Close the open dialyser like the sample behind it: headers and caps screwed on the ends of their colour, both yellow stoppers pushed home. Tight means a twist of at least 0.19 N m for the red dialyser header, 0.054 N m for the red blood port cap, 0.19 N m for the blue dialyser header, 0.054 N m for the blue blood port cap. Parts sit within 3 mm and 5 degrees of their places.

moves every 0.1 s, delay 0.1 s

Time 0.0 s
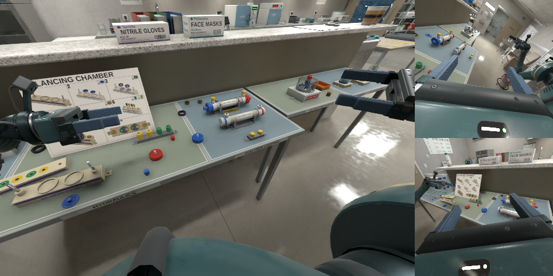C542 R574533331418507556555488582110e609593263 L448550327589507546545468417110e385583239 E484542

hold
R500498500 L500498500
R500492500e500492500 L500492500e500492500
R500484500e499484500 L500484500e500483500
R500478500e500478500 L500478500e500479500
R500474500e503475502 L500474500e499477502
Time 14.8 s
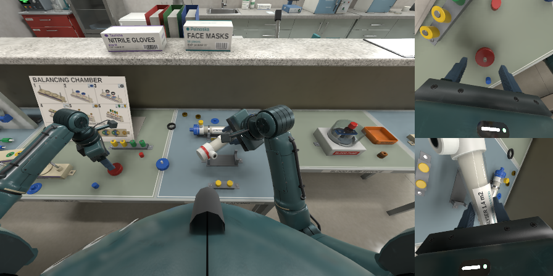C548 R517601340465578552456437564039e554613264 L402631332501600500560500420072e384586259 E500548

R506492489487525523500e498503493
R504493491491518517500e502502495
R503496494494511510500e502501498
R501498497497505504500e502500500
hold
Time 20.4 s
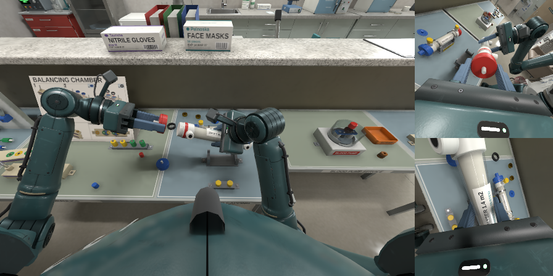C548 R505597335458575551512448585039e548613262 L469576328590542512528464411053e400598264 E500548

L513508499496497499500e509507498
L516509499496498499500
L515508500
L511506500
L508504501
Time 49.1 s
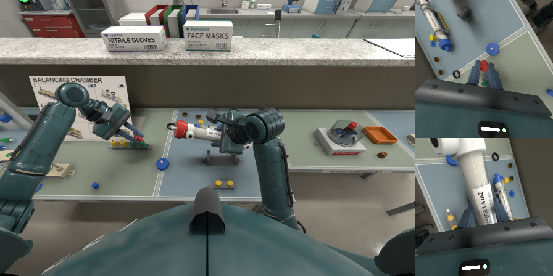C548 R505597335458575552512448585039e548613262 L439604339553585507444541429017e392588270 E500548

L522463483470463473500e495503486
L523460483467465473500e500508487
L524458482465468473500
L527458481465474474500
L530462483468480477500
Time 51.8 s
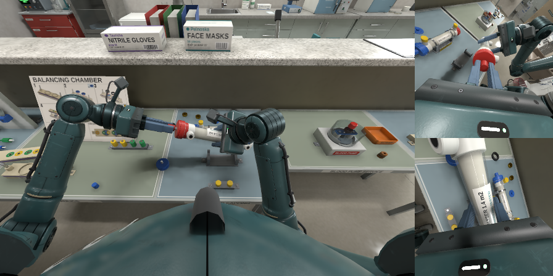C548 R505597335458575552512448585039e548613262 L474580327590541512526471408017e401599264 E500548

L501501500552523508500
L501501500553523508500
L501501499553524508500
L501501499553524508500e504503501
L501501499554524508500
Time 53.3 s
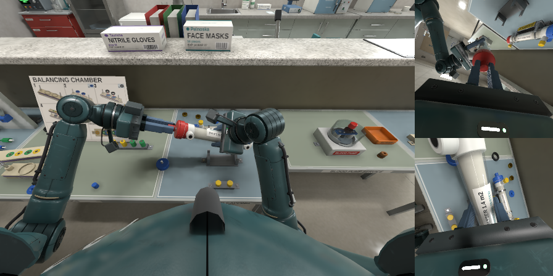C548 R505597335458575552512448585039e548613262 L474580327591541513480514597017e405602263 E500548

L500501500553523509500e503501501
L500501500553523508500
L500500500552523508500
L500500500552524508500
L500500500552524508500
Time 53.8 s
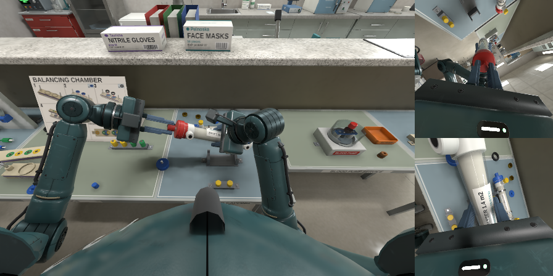C548 R505597335458575552512448585039e548613262 L474580327590541513525425562017e405602264 E500548

L500501500553523508500
L500500500553523508500e504502500
L500500500549522508500
L500501500530513505500
L500501500
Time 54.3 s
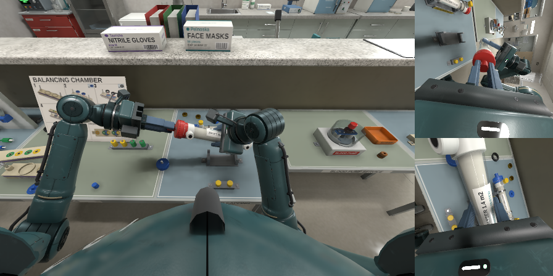C548 R505597335458574552512448585039e548613262 L475580328590541513543418461017e406603264 E500548

hold
hold
L500500500500500501510
hold
L500500500500500500500
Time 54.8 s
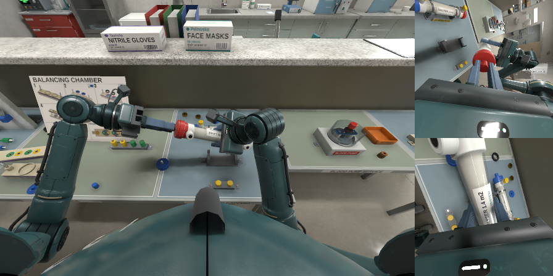C548 R505597335458574552512448585039e548613262 L474580327590541513542423452022e406603264 E500548

hold
L500500500488495498500
L500500500467485495500
L500500500454479494500
L500500500450478493500
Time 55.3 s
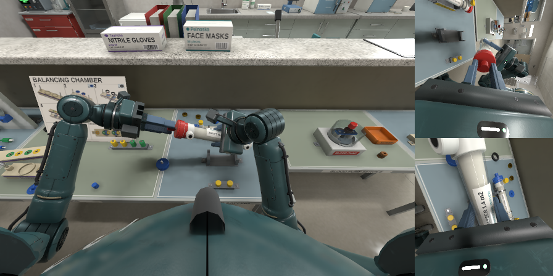C548 R505597335458575552512448585039e548613262 L474580327590541513543411485027e406602264 E500548

L500500500448477492500e501501500
L500500500448477492500
L500500499448477493500
L500500500449477493500
L500499500449477492500
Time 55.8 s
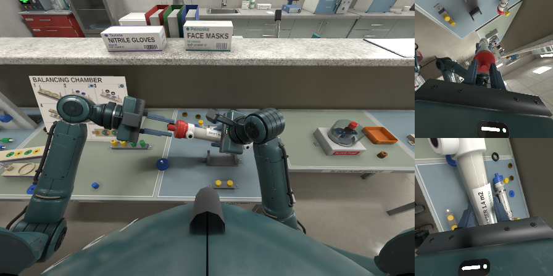C548 R505597335458575552512448585039e548613262 L474580327590542513515442580027e405602264 E500548

L500500500449477492500e501501500
L500500500448477493500
L500500499448477493500
L500500500449477492500
L500500500449477492500e501500500
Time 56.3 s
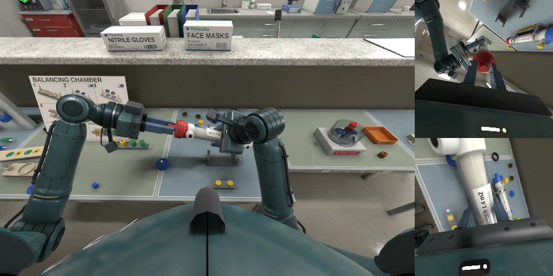C548 R505597335458575552512448585039e548613262 L474580327590541513471535589027e404601264 E500548

L500500500448477493500
L500500500448477493500
L500500500460482494496
L500500500481491497500
L500500500495498499496
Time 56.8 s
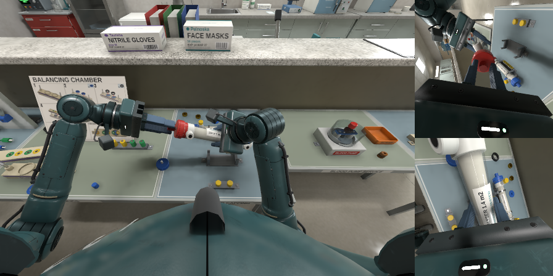C548 R505597335458575552512448585039e548613262 L474580328590542513457588517023e404601264 E500548

L500500500500500500496
hold
L500500499500500500496
hold
L500500500500500500496
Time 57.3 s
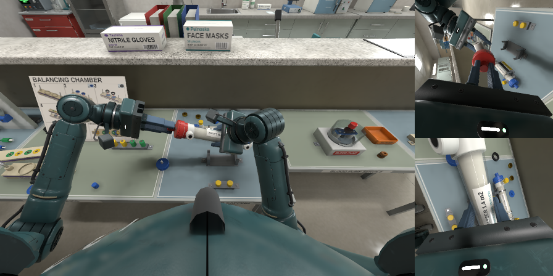C548 R505597335458575551512448585039e548613262 L474580327590541513457589516017e404601264 E500548

hold
L500500500500500500496
L500500500512506502500
L500500500533515505500
R500499500500500501500 L500500500547521507500e504502500
L500500499551523508500
L500500499551523508500
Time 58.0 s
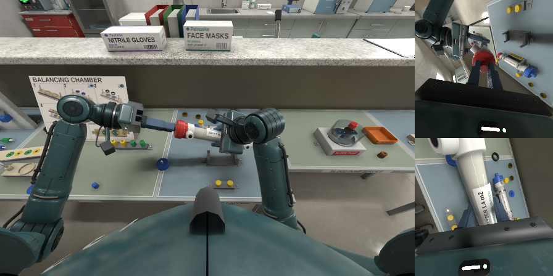C548 R505597335458575552512448585039e548613262 L475580328590541513460570559017e405602264 E500548

L500501500552523508500
L500501500552523508500
L500501500551523508500
L500500500552523508500e503502501
L500500500552523508500
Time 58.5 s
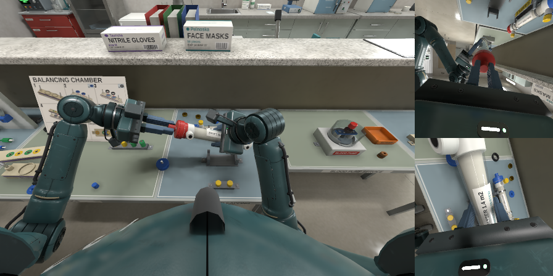C548 R505597335458574552512448585039e548613262 L475580328590541513495481598017e405602264 E500548

L500500500552523508500
L500500500551523508500
L500501500552523508500
L500501499552523508500e503501500
L500500499551523508500
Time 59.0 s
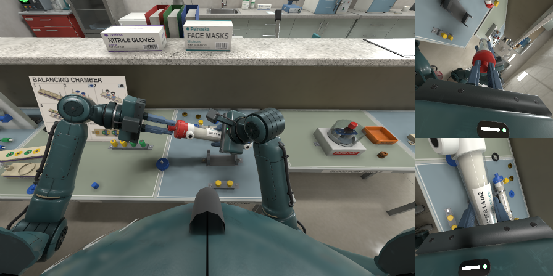C548 R505597335458575552512448585039e548613262 L475580328590541513535412531017e405602264 E500548

L500500500551523508500
L500501500540518506500
L500501500519509503500
hold
L500500500501500501500
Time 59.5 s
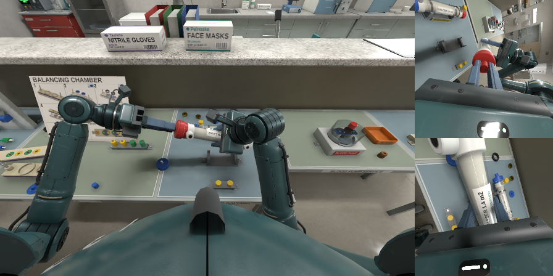C548 R505597335458575552512448585039e548613262 L475580328591541512541423451017e406603264 E500548

hold
hold
L500501500499500501510
hold
hold
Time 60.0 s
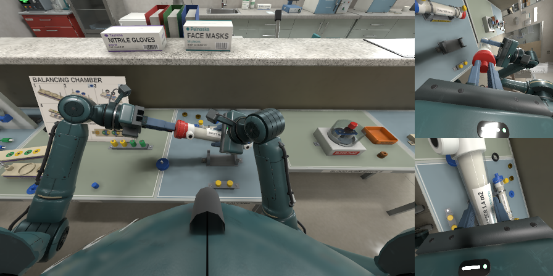C548 R505597335458574552512448585039e548613262 L475580328590541512542423451017e406602264 E500548

hold
L500499499489494498500
L500499500468485495500
L499500500453479493500e501501500
L500500500449477492500
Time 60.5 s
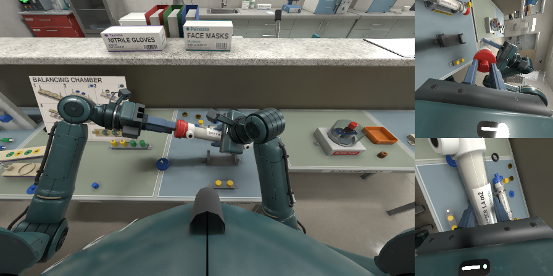C548 R505597335457574552512448585039e548613262 L475580327590541513543414474027e406602264 E500548

L500500500448477492500
L500500500448477493500
L500500500448477493500
L500500500448476492500e501500500
L500500500448477492500
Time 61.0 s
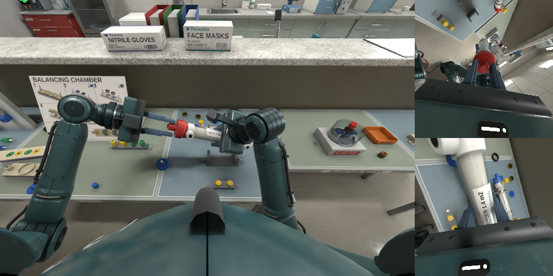C548 R505597335457574552512448585039e548613262 L475580328590541513520434573027e405602264 E500548

L500500499448477492500
L500500500448477493500
L500500500448477493500e501500501
L500499500449477492500
L500500500449477492500
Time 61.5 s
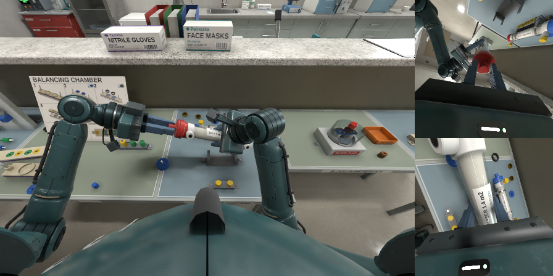C548 R505597335457574552512448585039e548613262 L475580328590542513475526593027e405602264 E500548

L500500500449477493500
L500500500448477493500
L500500500460482494496
L500500500481491497500
L500500499496498499496
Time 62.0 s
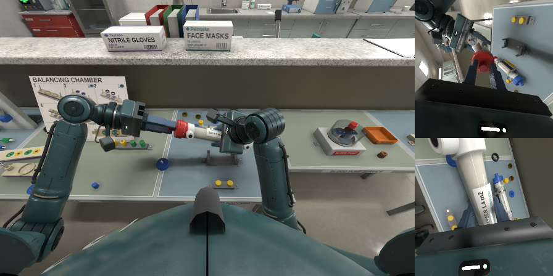C548 R505597335457574552512448585039e548613262 L475580328590542513457588520026e404601264 E500548

L500500500500500500496
hold
L500500500500500500496
hold
L500500500500500500496
